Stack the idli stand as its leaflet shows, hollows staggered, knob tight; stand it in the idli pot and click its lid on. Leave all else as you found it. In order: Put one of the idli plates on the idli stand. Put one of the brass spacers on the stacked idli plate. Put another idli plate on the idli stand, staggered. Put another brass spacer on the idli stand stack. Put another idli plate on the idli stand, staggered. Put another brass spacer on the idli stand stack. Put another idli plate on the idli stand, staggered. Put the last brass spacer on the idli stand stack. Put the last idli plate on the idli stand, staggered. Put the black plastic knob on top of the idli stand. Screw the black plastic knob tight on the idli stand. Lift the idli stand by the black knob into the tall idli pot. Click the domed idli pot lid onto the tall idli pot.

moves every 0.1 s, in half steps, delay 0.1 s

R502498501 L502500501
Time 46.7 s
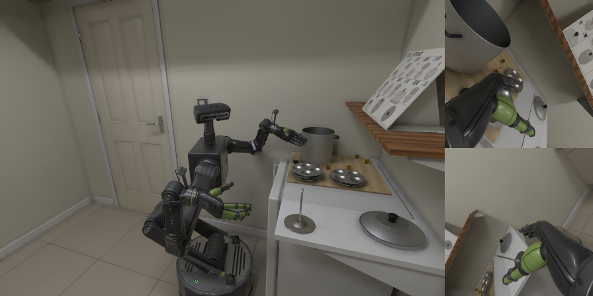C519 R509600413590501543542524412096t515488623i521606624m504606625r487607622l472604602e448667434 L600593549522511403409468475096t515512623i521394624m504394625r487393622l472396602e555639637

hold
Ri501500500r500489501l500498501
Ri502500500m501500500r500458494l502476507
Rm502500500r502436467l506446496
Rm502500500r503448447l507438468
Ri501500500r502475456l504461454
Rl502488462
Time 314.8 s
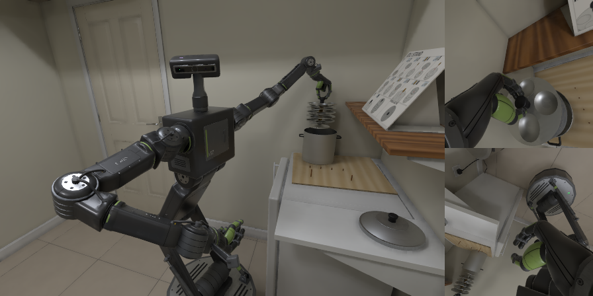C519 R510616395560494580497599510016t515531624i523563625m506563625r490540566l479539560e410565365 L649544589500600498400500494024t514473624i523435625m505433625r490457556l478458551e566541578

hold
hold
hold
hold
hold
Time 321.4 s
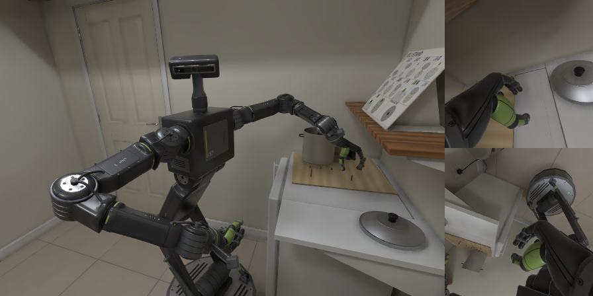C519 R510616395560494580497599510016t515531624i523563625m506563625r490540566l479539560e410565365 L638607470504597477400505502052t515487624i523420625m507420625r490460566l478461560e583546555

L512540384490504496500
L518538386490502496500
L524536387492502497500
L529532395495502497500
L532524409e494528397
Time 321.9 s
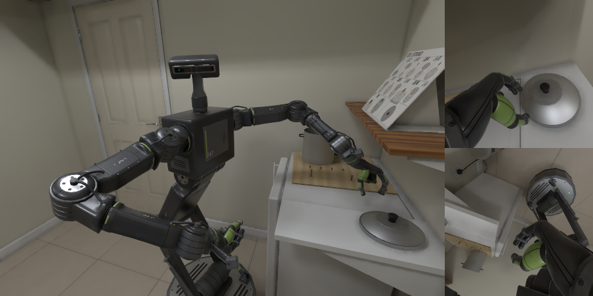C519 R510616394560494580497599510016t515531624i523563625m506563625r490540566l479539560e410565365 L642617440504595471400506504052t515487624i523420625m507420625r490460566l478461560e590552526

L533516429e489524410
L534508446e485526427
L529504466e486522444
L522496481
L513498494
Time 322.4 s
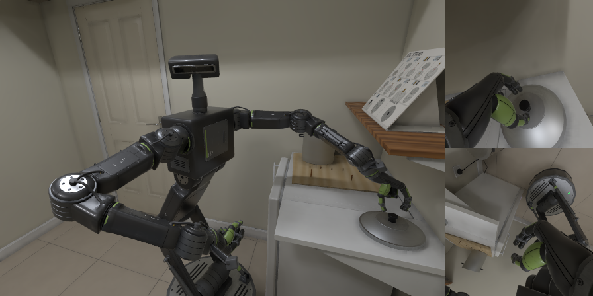C519 R510616394560494580497599510016t515531624i523563625m506563625r490540566l479539560e410565365 L651622420505595470400507505052t515487624i523420625m507420625r490460566l478461560e587559503

hold
L500496504498500499500
hold
hold
L501498503
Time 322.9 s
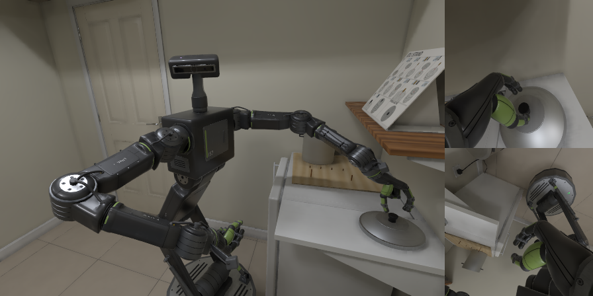C519 R510616394560494580497599510016t515531624i523563625m506563625r490540566l479539560e410565365 L652622420505595469400507504052t515487624i523420625m507420625r490460566l478461560e587560501

hold
L497506505
L492522509
L492530509
L494528506
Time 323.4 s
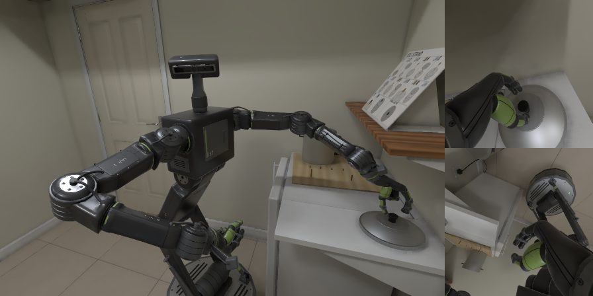C519 R510616394560494580497599510016t515531624i523563625m506563625r490540566l479539560e410565365 L651624420506595469400507504052t515487624i523420625m507420625r490460566l478461560e587561501

L496524502
L496522502
L499516502
L501506503
hold
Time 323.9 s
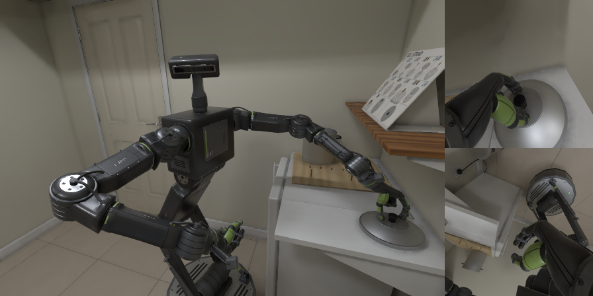C519 R510616394560494580497599510016t515531624i523563625m506563625r490540566l479539560e410565365 L651632420505595469400507504052t515487624i523420625m507420625r490460566l478461560e586565501

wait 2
L500498504
L500500507
L502500508
L502500508
hold
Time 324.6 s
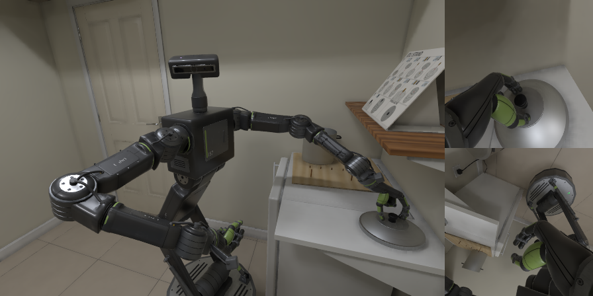C519 R510616394560494580497599510016t515531624i523563625m506563625r490540566l479539560e410565365 L651632421505595469400507504052t516487624i523420625m507420625r490460566l478461560e587565501

hold
Lt499499500
Lt499495500i500505500m500504500
Lt499488500i500512500m500512500
Li500512500
Lt499489500i500512500m500512500
Lt500489500i500506500m500505500
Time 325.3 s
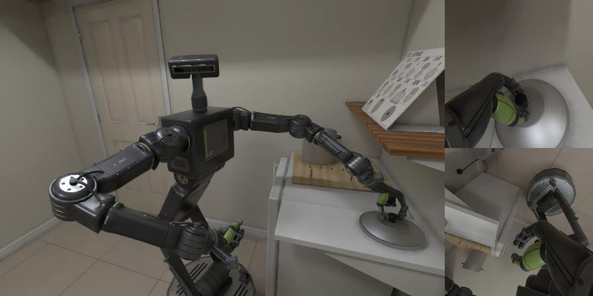C519 R510616394560494580497599510016t515531624i523563625m506563625r490540566l479539560e410565365 L651632422505595469400507504035t515479625i524430626m507429625r490460566l478461560e587565501

Lt500496500i500506500m500505500
Lt500495499i500501499m500504500
Lt500495498i500504499m499502499
Lt501483495i499509497m499505497r500499498l501499498
Lt502475492i498513496m499509496r500500497
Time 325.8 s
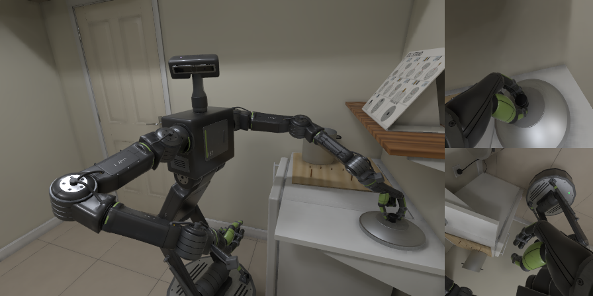C519 R510616394560494580497599510016t515531624i523563625m506563625r490540566l479539560e410565365 L651632422505595469400507504021t515472624i524435625m507437625r490460566l478461560e587565501

L499496502t501483495i498510497m500505498l501500497
L501482503i498511497r500500497l501500497
L501466503t502484495r500500497
L501458503r500500497l500500498
L498462503t503485495r500500497l500500498e502478504
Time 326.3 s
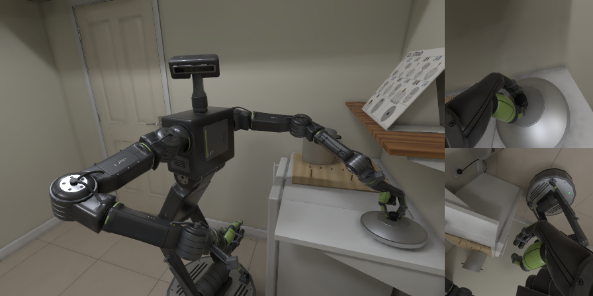C519 R510616394560494580497599510016t515531624i523563625m506563625r490540566l479539560e410565365 L651629421505595469400507504017t514469624i524436625m506439623r490460562l479460556e587563502

L498476503t503483494m500505498l500500498e500486500
L500488504t504481493i498513496m500507497r500499497l500499498e499494497
Lt504480493l500499498
Lt504481494r500499498l500499498
Lt503481494r500499498
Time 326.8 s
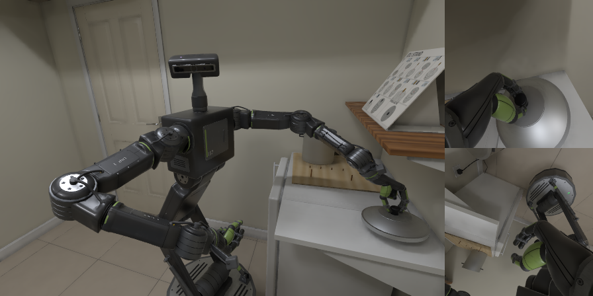C519 R510616394560494580497599510016t515531624i523563625m506563625r490540566l479539560e410564365 L651624421506595469400507504016t515469624i523436625m506439623r490460558l479460553e587560503

Ll500499499
Lt503482495i499512497m499506498r499499499
L498494503i499511497r499498499
Lt503483495
Lt503485495i498510497m500504498
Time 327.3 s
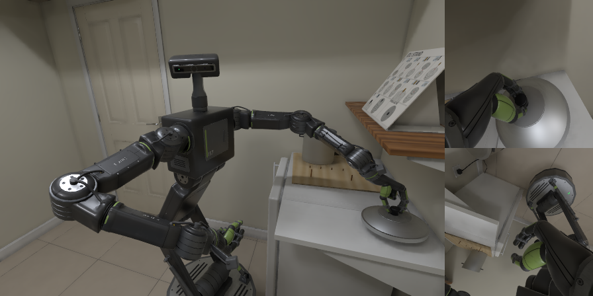C519 R510616394560494580497599510016t515531624i523563625m506563625r490540566l479539560e410564365 L651624421505595469400507504016t515470624i524437626m506440623r490458556l478458551e587560503

Lt503487496i498509497m500502499
Lt503489497i498508498
L492496509t502490498m500501500
L480494520t502490497
L469488535
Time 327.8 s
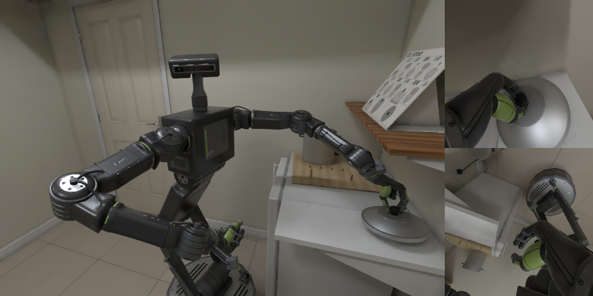C519 R510616394560494580497599510016t515531624i523563625m506563625r490540566l479539560e410564365 L651624421505595469400507504016t516470624i524436626m506441623r490457556l478458551e587560503

L460482548t502490497
L454474561t502491498e510472570
L450464575499500502500e505464586
L450454589499498502500e499464594
L455446597499494502500t502490497e492466599
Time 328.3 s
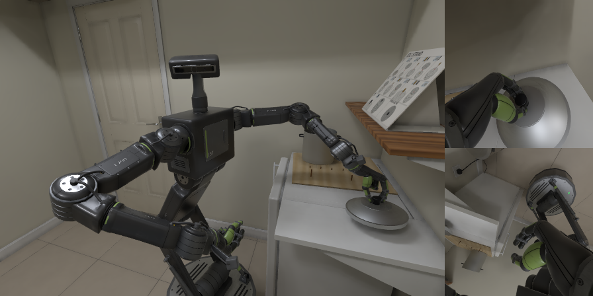C519 R510616394560494580497599510016t515531624i523563625m506563625r490540566l479539560e410565365 L640619435506595469400508504017t515470624i524436626m506441624r490457556l478458551e590553522

L463444600501488503500
L469442601502482504500
L473442602502480504500
L480442603502476504500
L486442605502474504500t502489497m500501499e467488574
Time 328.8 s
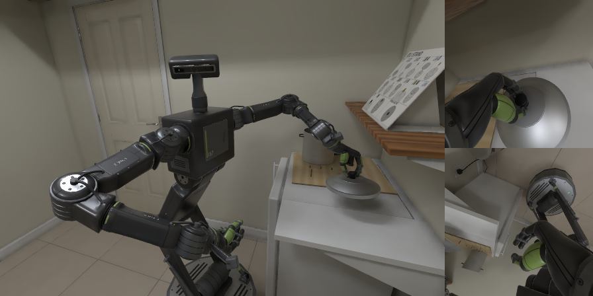C519 R510616394560494580497599510016t515531624i523563625m506563625r490540566l479539560e410565365 L630605462509595470401506492017t515470624i524436626m506441624r490457556l478458551e585546549

L490442605502472504500e465490570
L494444607503470502500
L498448608505470503500t502488497i499509497m500502499
L501450610504470505500t502487497
L504450609502470504500
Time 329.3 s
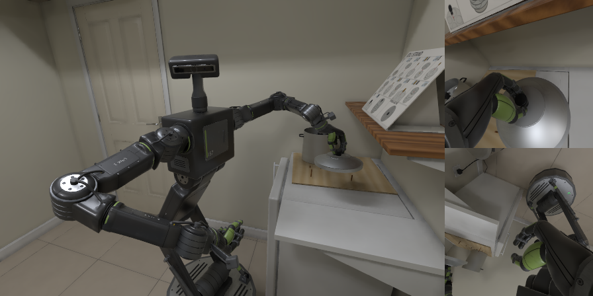C519 R510616394560494580497599510016t515531624i523563625m506563625r490540566l479539560e410565365 L628591491514596475406505466017t515470624i524437626m506441623r490457556l478458551e576546568

L507454611502470504500m500503499
L512458612503472502500
L513462606503476502500
L512470593503480502500t503489497m500502499
L511476573502484501500
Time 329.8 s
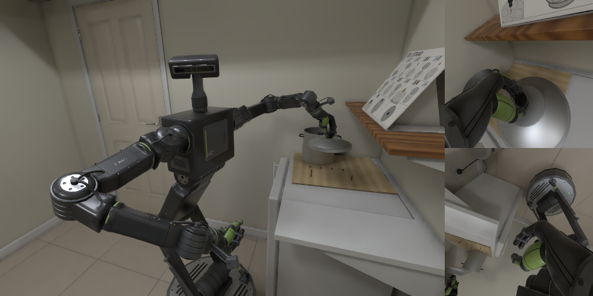C519 R510616395560494580497599510016t515531624i523563625m506563625r490540566l479539560e410565365 L631581518517597480417503445016t515470624i524437626m506441623r490457556l478458551e566552581

L507482552t503490498i498508498
L504488531m500501500
L501492513
Lt502491498i499508498
Lt501492498i499507498
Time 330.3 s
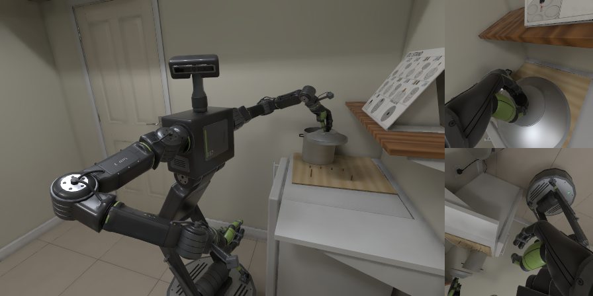C519 R510616395560494580497599510016t515531624i523563625m506563625r490540566l479539560e410565365 L633576533517597482422503438017t516470625i523436626m506441623r490457556l478458551e562555585

Lt501493498i499506498m501500500
L497498501t501494498m500499500
Lt501495498r500500501
L497498498t501493498i499507498m500500499l501500501
L497498498t501488497i499508498m500503499
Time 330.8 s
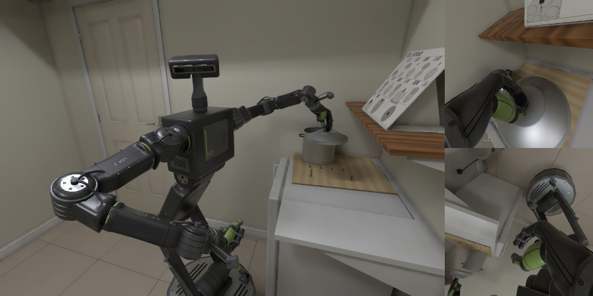C519 R510616395560494580497599510016t515531624i523563625m506563625r490540566l479539560e410565365 L633576533517597483422503438018t516471624i523436626m506440624r490457556l478458551e562555585

Lt502483495i499510497m500504499
Lt503482495i499511497m500504499r500500499l500500499
Lm500505499
Lt503485496m500504499
L502494520t502487496i498510497
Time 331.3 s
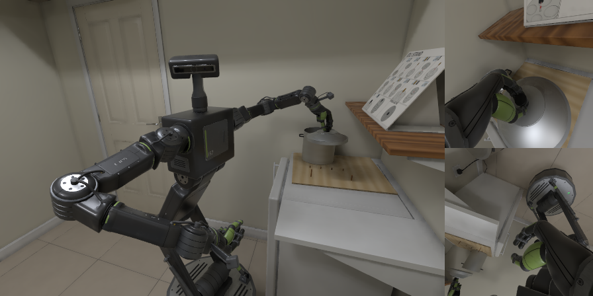C519 R510616395560494580497599510016t515531624i523563625m506563625r490540566l479539560e410565365 L633577533517597483422503438016t515469624i524436626m506440624r490457556l478458551e562555585

L506490542502498501500t502489497i498509497m500502499
L514484568t502491498i499508498m500501499
L517480589500498500500
L521480601t502492498i499507498
Re502500501 L523482602500498500500e480526513
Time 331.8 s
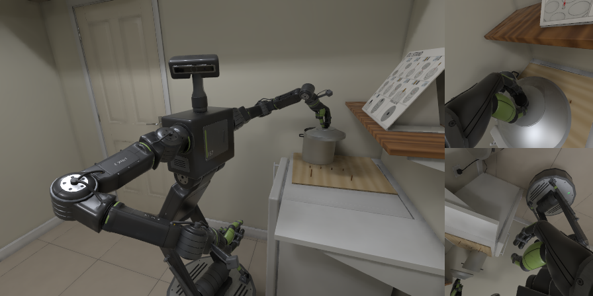C519 R510616394560494580497599510016t515531624i523563625m506563625r490540566l479539560e410565365 L636575544517597484422503437017t516470624i524436626m506441624r490457556l478458551e558559588

L526486602m500501500
L528488601
L529494599502500501500
L530498598
L527504584504500500500
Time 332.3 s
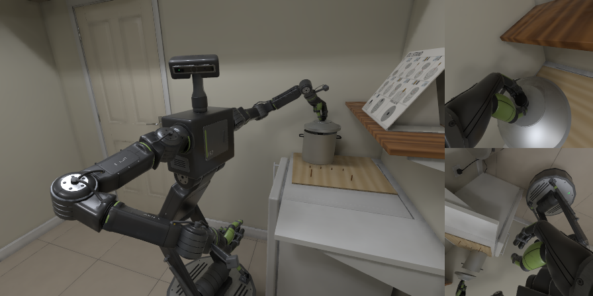C519 R510616395560494580497599510016t515531624i523563625m506563625r490540566l479539560e411565365 L644572575516597483423502436017t516470624i524436626m506441624r490457556l478458551e554563591

L522510566505500503500
L513518539
L505524515
L499526502
L497522498
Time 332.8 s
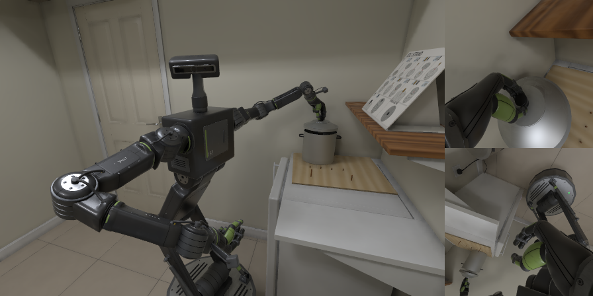C519 R510616395560494580497599510016t515531624i523563625m506563625r490540566l479539560e411565365 L650577590515598485423502437017t516470624i524436626m506441624r490457556l478458551e554563590

L497518498
L497512498e497510501
L498510499e498514499
L498510499e497508501
L498506499
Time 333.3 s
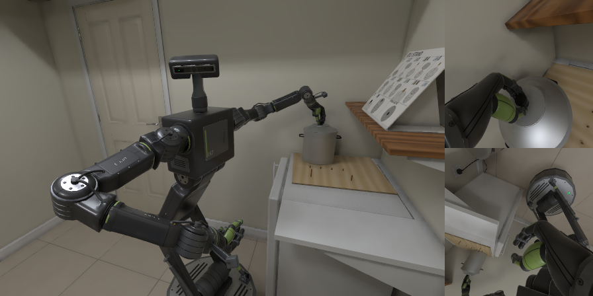C519 R510616395560494580497599510016t515531624i523563625m506563625r490540566l479539560e410565365 L650583590515598485423502436017t516470624i524436626m506441624r490457556l478458551e553565591

hold
hold
hold
L497502501
L498508499
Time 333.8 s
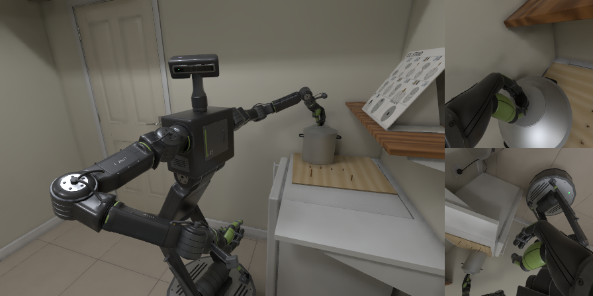C519 R510616395560494580497599510016t515531624i523563625m506563625r490540566l479539560e411565365 L650584590515598485423502437017t516471625i524437625m506441624r490457556l478458551e553566591

L498510499t501491498
L497514501t501490498i499507498
L499518502i499508498
L499522502t501490498
L499526502m500502499
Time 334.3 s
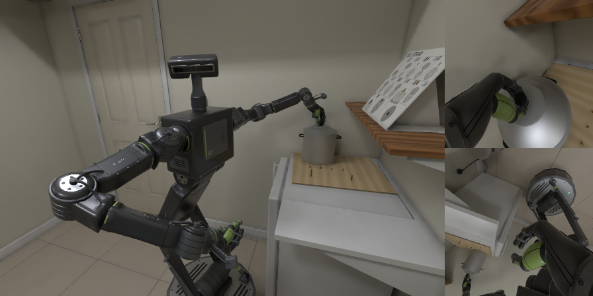C519 R510616394560494580497599510016t515531624i523563625m506563625r490540566l479539560e411565365 L649584590516598485423503436016t516469624i524436626m506440624r490457556l478458551e552566592

L501528503t500491498
L501528503
Li498508498m500501500
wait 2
L501522503
L501516503
L499508502
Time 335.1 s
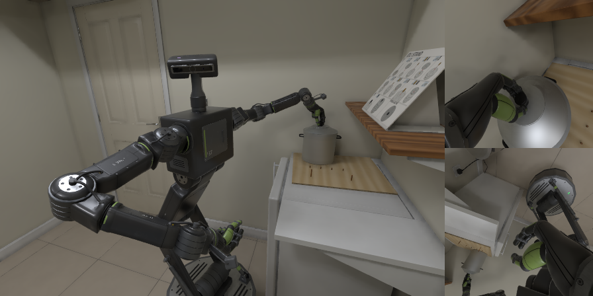C519 R509616394560494580497599510016t515531624i523563625m506563625r490540566l479539560e411565365 L649584589516598485423503436016t516468624i524435626m506439624r490457556l478458551e552566592

L499502502
L497496501
L494490501i499507498
Lt500492498
L496492500t500493498i499507498m500500499
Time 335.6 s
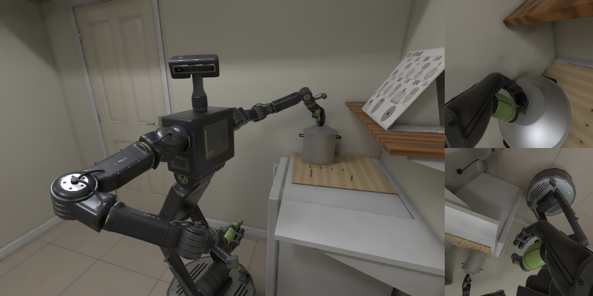C519 R510616395560494580497599510016t515531624i523563625m506563625r490540566l479539560e411565365 L649584590515598485423502436017t516469624i524435626m506440624r490457556l478458551e552566592

Lt500494498i499506498m500499500r500500501l500500501
Lt500495498
Lt500496499i499504499
L496496500t500499500i500502500
Lt500501500i500499500m500499500r500500499l500500499
L496498500t500503500i500497500m500497500
Lt500505500i500495500m500495500
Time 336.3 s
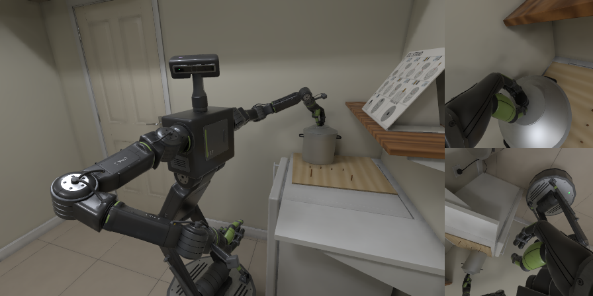C519 R510616395560494580497599510016t515531624i523563625m506563625r490540566l479539560e411565365 L649584590515598485423502436019t516470624i524434626m506439624r490457557l478458552e552566592

Lt500516500i500486499m500484501r500501504l501501503
L498492499t500526500i499477499m500476501
L498472499t499525500i499477499m500477501r500503505l501502506
L498450499m500482500r500501505l500500503
L493440493i500494500r500501505l500500503
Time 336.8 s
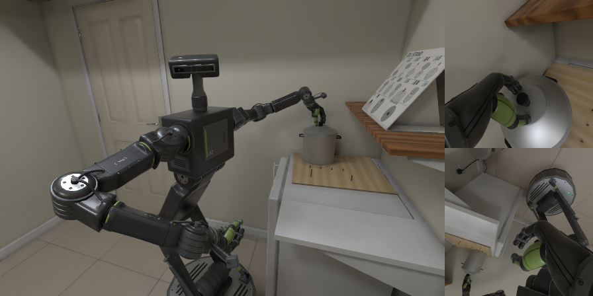C519 R510616395560494580497599510016t515531624i523563625m506563625r490540566l479539560e411565365 L649582590515598485423502436065t516494625i524411626m506415625r490459560l478460555e552565592

L481444485i500499500r500499503l500500502
L456458472r500500502
L435474461
L435484464r500500501l501500501e480530509
L451490473
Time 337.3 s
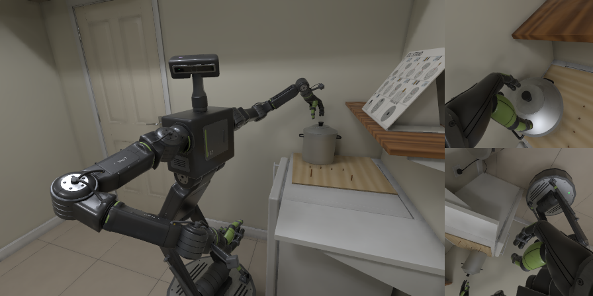C519 R510616395560494580497599510016t515531624i523563625m506563625r490540566l479539560e411565365 L642571586515598485423503437080t515501624i523406625m506406625r490460565l478460558e552566592

L473494483
Ll500501501
hold
L500500500500500500500
hold
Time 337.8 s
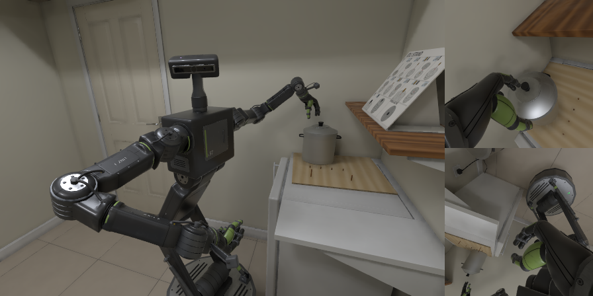C519 R510616395560494580497599510016t515531624i523563625m506563625r490540566l479539560e411565365 L634569581515598486423503436080t515501624i523406625m506406625r490460566l479461559e550569593

L498498499
hold
hold
hold
hold
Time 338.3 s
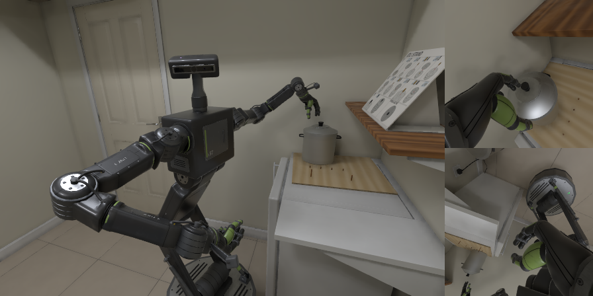C519 R510616395560494580497599510016t515531624i523563625m506563625r490540566l479539560e411565365 L634569581515598486423503436080t515501624i523406625m506406625r490460566l479461560e550569593

hold
hold
hold
hold
hold
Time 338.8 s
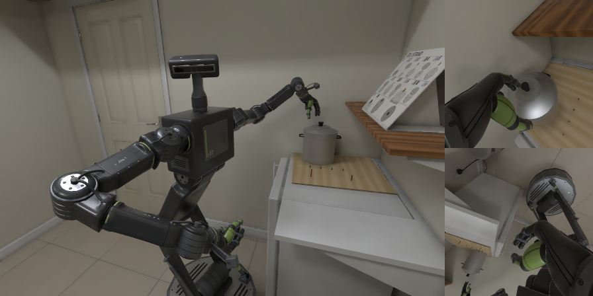C519 R510616395560494580497599510016t515531624i523563625m506563625r490540566l479539560e411565365 L634569581515598486423503436080t515501624i523406625m506406625r490460566l479461560e550569593

done
